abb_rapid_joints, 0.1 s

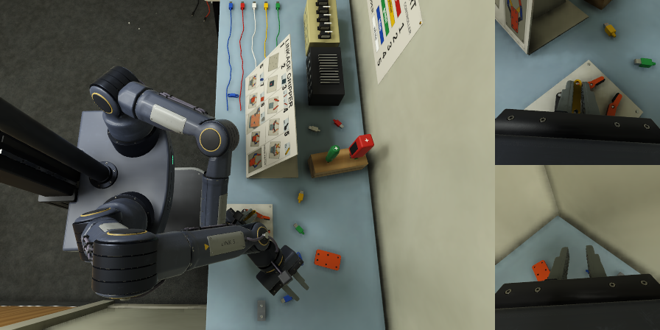R joints -10 32 -14 110 -104 44 -53, 557 -353 1036, 56 -57 -60, -72 -69 -1, 27. L joints -29 95 39 74 78 -98 146, 438 -123 850, 53 49 -69, 68 -74 0, 12. Torso joints 578. Base. Camera 431 -277 1917, 0 30 -96, 100 -3 -1
T_ROB_R: MoveAbsJ [-10.3,31.7,-14.3,110.0,-103.7,43.7,-52.6], vmax, fine, tool0;
T_ROB_R: g_MoveTo 26.7;
T_ROB_L: MoveAbsJ [-29.4,94.5,39.3,74.2,78.2,-97.8,145.8], vmax, fine, tool0;
T_ROB_L: g_MoveTo 12.1;
Set_torso [578.1];
Set_base [0.0,0.0,0.0];

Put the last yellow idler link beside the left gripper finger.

T_ROB_L: MoveAbsJ [-29.2,94.4,39.2,74.6,78.1,-97.7,146.0], vmax, fine, tool0;
T_ROB_L: g_MoveTo 0.3;
